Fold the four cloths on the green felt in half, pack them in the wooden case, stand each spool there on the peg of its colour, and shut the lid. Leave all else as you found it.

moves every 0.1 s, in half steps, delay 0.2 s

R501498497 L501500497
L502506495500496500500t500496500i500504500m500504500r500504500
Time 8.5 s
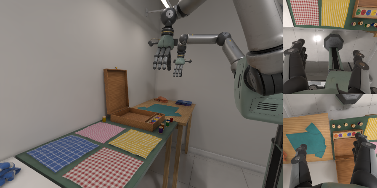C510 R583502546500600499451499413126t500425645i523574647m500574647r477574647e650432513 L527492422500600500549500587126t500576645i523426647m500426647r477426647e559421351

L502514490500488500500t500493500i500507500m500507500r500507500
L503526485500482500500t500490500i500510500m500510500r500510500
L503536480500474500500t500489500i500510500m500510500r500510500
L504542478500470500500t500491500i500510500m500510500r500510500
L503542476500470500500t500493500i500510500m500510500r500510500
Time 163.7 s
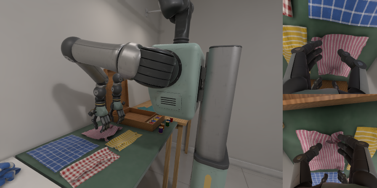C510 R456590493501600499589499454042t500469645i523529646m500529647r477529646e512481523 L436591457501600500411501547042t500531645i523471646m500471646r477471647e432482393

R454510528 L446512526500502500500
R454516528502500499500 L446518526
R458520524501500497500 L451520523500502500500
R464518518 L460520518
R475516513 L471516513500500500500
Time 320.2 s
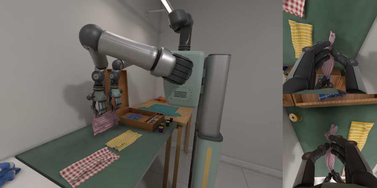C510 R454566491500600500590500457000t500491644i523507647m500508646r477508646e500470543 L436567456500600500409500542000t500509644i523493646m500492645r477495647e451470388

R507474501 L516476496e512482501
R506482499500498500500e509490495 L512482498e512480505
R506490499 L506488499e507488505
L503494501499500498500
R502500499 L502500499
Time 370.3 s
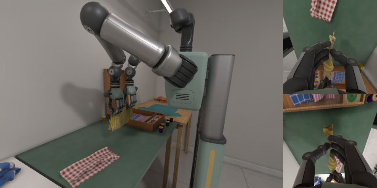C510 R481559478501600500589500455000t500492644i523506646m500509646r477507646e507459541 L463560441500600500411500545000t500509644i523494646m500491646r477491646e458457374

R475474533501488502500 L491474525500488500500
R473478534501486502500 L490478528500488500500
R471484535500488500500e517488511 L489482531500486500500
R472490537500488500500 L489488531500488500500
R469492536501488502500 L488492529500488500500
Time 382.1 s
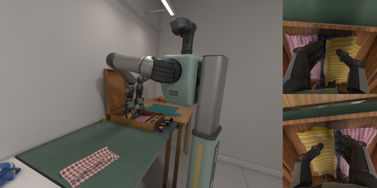C510 R499596564500600500588500453034t500474645i523525646m500525646r477525646e559482581 L479597528500600499412500547034t500526645i523475646m500475647r477475646e457485470

R501486497 L501486497
R499482498 L500482496
R501478497 L501478497
R501476497 L500476500e504480500
R502476499 L500476500e504480500
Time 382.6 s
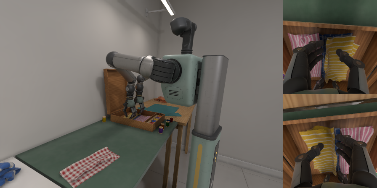C510 R498592564500600500588500453034t500474645i523525646m500525646r477525646e559481581 L479593528500600499412500547034t500526645i523475646m500475647r477475646e457483469

R502480499 L501482497e502490499
R501486497 L501486497
hold
L501496497
hold
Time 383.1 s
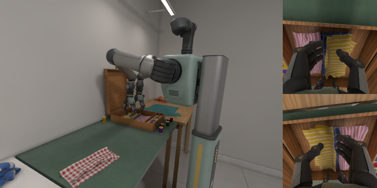C510 R499588564500600500588500453034t500474645i523525646m500525646r477525646e561478581 L479589528500600499412500547034t500526645i523475646m500475647r477475646e457479468

hold
L494500501t500498500i500501500m500502500
L487500505501500502500t500495500i500504500m500505500r500504500
L480502506502500504500t500491500i500508500m500508500r500508500
L477504507505500504500t500495500i500510500m500505500r500510500
L477508507505500504500t500495500i500504500m500505500r500504500
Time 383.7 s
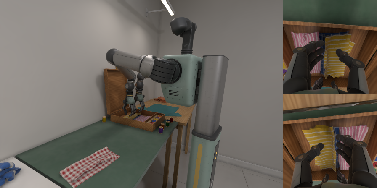C510 R499588564500600500588500453034t500474645i523525646m500525646r477525646e561478581 L478589529499600500412500547031t500525645i523476646m500476647r477475646e457479468

L479508507503500505500t500495500i500504500m500505500r500504500
L482510505t500497499i500501500m500502500r500501500
L484510504502500504500t500488495i500506498m500506498r500506498
L484514504t500499500i500501500m500502500r500501500
L486520503502500504500t500496499i500502500m500503499r500501500
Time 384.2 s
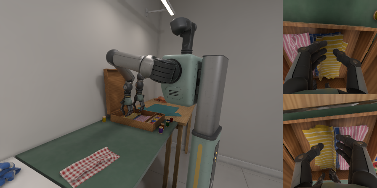C510 R499588564500600500588500453034t500474645i523525646m500525646r477525646e561478581 L472591531496600502412495547015t500517645i523485646m500484647r477484646e457480469

L490524503t500491497i500505499m500505498r500504499
L494524501503500501500t500503502i500499501m500499501r500498501
L496520500i500498501r500499501
L499518498501500502500
L501512497
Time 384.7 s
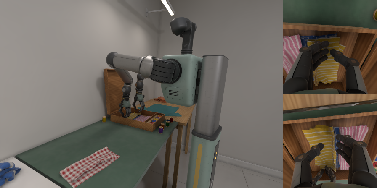C510 R499588564500600500588500453034t500474645i523525646m500525646r477525646e561478581 L468597533494600503412493547002t500509642i523489646m500489645r477488645e457484470

L502508499
hold
L501500497
hold
hold
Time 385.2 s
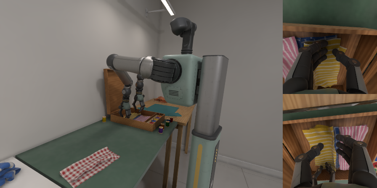C510 R499588564500600500588500453034t500474645i523525646m500525646r477525646e561478581 L468600533493600504412492547012t500516645i523486647m500486647r477486646e457487470

L500498500
L497498504
L497500506
L497500506
L497498506
L497498506
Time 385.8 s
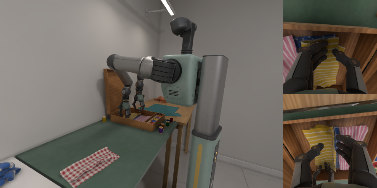C510 R499588564500600500588500453034t500474645i523525646m500525646r477525646e561478581 L467601534493600504412492547012t500516645i523486647m500486647r477486646e458487471

L497498506
L496498509
L496498509
L497500506
L497498506
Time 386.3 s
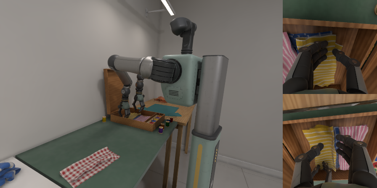C510 R499588564500600500588500453034t500474645i523525646m500525646r477525646e561478581 L466600537493600504412492547012t500516645i523486647m500486647r477486646e459488472

L497498506
hold
L498498501
hold
hold
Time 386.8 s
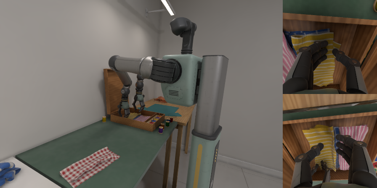C510 R499588564500600500588500453034t500474645i523525646m500525646r477525646e561478581 L465601539493600504412492547012t500516645i523486647m500486647r477486646e460488474

hold
L503498496501500502500
L503500496502500504500
L503500496503500505500
L502500495505500506500
L502500495505500506500
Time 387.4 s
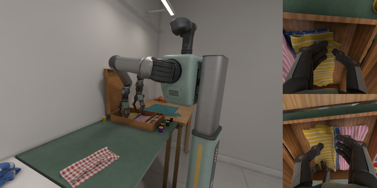C510 R499588564500600500588500453034t500474645i523525646m500525646r477525646e561478581 L465601539492600504412491547012t500516645i523486647m500486647r477486646e460488474

L502500495504500507500
L502500495503500505500
L503500496502500504500
hold
hold
